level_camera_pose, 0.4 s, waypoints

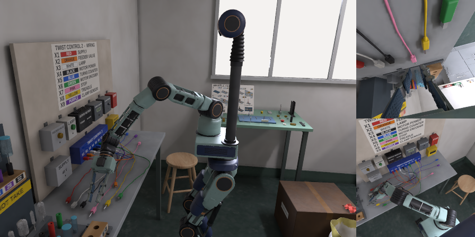R -351 682 992, -10 64 -76, 99 0 -13, 27. Base. Camera 744, 1 30 95, 100 -2 0
R412671498490564424599500487027 B500500500

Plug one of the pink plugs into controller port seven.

R412679497490564424599500487027
